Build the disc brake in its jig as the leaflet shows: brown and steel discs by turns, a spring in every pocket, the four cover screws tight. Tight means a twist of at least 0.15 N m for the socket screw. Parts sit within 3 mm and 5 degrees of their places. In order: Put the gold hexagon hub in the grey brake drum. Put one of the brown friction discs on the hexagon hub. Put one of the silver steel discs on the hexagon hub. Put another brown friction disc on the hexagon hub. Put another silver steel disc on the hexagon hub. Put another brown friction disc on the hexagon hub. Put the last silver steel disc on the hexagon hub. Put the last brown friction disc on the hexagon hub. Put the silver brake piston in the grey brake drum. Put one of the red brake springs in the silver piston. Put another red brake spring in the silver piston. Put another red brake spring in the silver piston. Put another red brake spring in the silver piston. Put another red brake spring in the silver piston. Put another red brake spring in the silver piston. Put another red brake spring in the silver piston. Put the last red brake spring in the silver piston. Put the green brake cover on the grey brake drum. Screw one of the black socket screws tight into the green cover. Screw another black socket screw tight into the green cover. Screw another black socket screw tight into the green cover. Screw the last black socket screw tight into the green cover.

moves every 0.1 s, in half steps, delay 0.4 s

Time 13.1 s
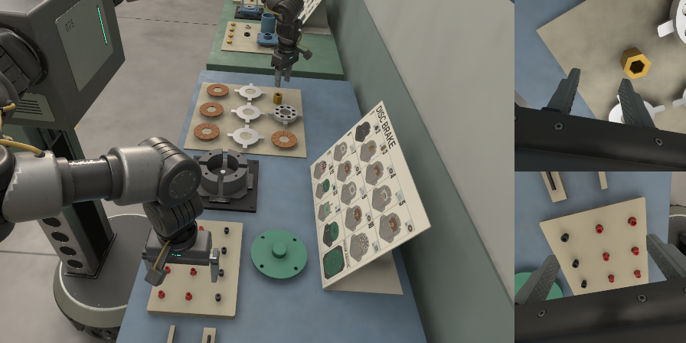C544 R475666344500600500400500505110e429572314 L539679559500600500434500425050e483584569

L483500447
L483502444500498500500
L486516456
L493532477
L498540493
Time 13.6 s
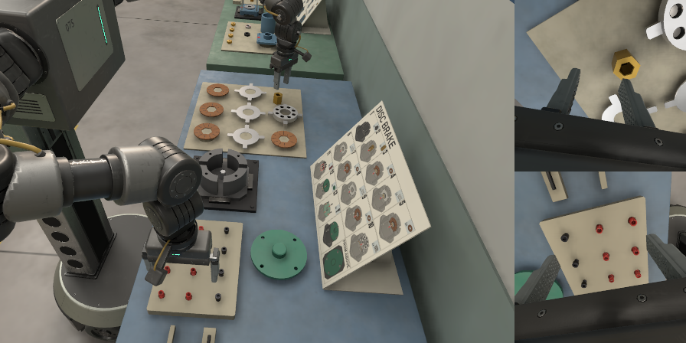C544 R475666344500600500400500505110e429572314 L538679554500600500434500425050e483584569

L500538500
L500524500
L498512499
hold
hold
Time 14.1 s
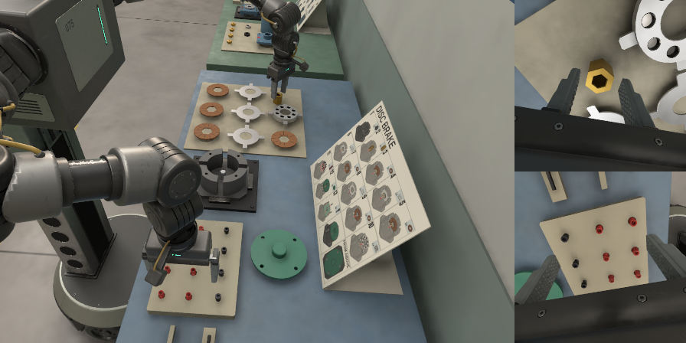C544 R475666344500600500400500505110e429572314 L535685547500600500435500424050e484588567

L502498501500500500472
hold
L500500500
hold
hold
